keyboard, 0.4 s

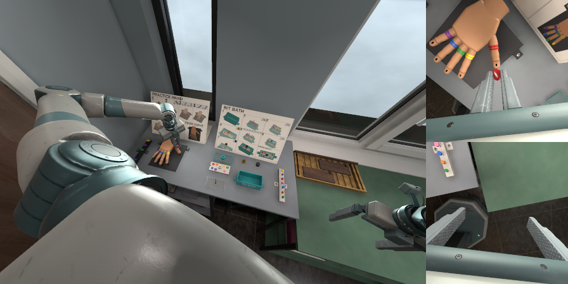R 488 572 59, 1 100 1, 82 0 -58, 128. L -216 697 511, 0 100 0, 77 0 64, 15. Base. Head 35 52. Camera 816, 0 79 61, 100 0 0

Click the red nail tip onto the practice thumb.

L> f32 q1 x15
